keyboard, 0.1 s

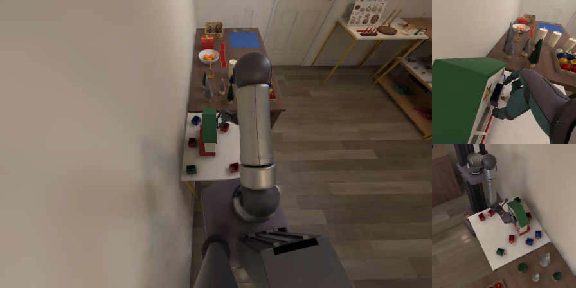R 18 734 584, -53 85 -2, -2 0 100, 45, tips 16 5 124, 16 86 125, 7 44 67, -10 40 58, -21 40 53. Base. Camera 934, 0 87 50, 100 0 0

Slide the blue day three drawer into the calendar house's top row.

> d1 s7 j1 x1 middle 0 0 2
